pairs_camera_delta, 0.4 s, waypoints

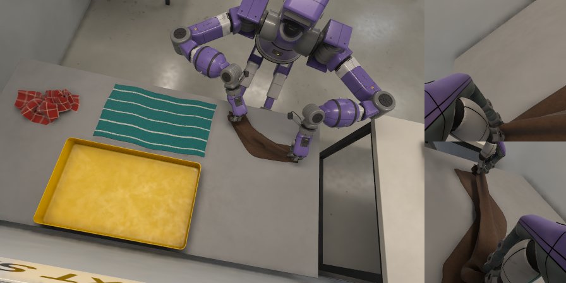R 115 -120 1175, -11 37 92, 44 85 -29, 0, tips 15 36 125, 23 48 125, 4 48 125, -13 47 121. L 355 57 1139, -11 37 92, 11 -92 38, 0, tips 14 -38 125, 20 -50 126, 5 -51 126, -12 -47 122. Base. Camera 1882, 12 -36 -93

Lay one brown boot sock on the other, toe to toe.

R: position x=+6 y=-3 z=+27 rotation rx=+0.1 ry=+0.1 rz=+0.2 thumb thumb_x=+3 thumb_y=+26 thumb_z=-11 index index_x=-5 index_y=-15 index_z=-7 middle middle_x=+1 middle_y=-8 middle_z=-4 ring ring_x=+0 ring_y=+0 ring_z=+0 | L: position x=+6 y=-2 z=+28 rotation rx=+0.3 ry=+0.1 rz=+0.0 thumb thumb_x=+4 thumb_y=-26 thumb_z=-12 index index_x=-1 index_y=+17 index_z=-7 middle middle_x=-1 middle_y=+7 middle_z=-4 ring ring_x=+0 ring_y=-1 ring_z=+0 | base forward=-1 left=+0 turn_left=+0.0
